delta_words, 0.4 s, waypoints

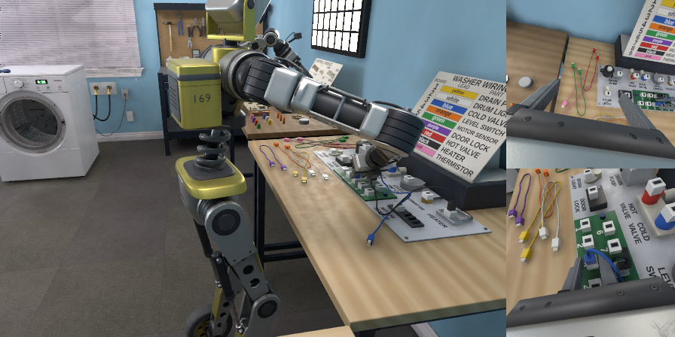R 353 470 1074, -13 70 70, 98 0 19, 28. L 219 202 1488, 71 70 6, 9 0 -100, 110. Base. Camera 515, 0 39 92, 100 0 0

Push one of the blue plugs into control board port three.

R up 2 tipaway 0 close 28 L right 0 B500500500
